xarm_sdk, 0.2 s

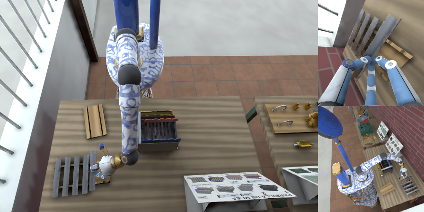R 653 -160 93, 5 -70 -71, -5 71 -71, 0, tips 0 -8 146, 5 4 146, -6 4 145. Base. Camera 868 75 1114, -48 8 -87, 6 100 6
arm.set_servo_cartesian([653.0, -160.1, 92.9, -135.0, 0.1, -175.9])
arm.set_gripper_position(0)
arm.move_thumb(0.0, -8.2, 146.2)
arm.move_index(4.7, 4.1, 146.3)
arm.move_middle(-5.6, 4.1, 145.4)
base.move(0.0, 0.0, 0.0)

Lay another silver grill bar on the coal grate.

arm.set_servo_cartesian([638.6, -142.1, 135.6, -135.3, 0.5, -176.4])
arm.set_gripper_position(151)
arm.move_thumb(0.0, 14.3, 131.7)
arm.move_index(-22.3, -13.1, 122.2)
arm.move_middle(19.5, -11.0, 123.2)
base.move(0.0, 0.1, 0.0)
